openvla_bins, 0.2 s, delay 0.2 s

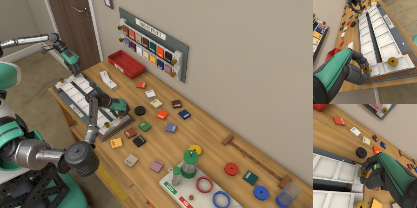R -184 52 1289, -1 68 74, 90 -32 30, 16, tips 14 32 123, 24 62 125, 6 63 124, -10 42 56, -22 42 51. L -491 -189 1517, 0 68 73, -84 -40 37, 16, tips 15 -32 124, 24 -63 125, 6 -63 124, -10 -43 56, -22 -42 51. Base. Camera 1042, -1 -68 -73

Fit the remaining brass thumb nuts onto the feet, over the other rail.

128 129 128 128 187 193 3 128 128 128 128 128 128 128 128 128 128 128 128 128 128 128 128 129 128 129 188 193 3 128 128 128 128 128 128 128 128 128 128 128 128 128 128 128 128 128 128
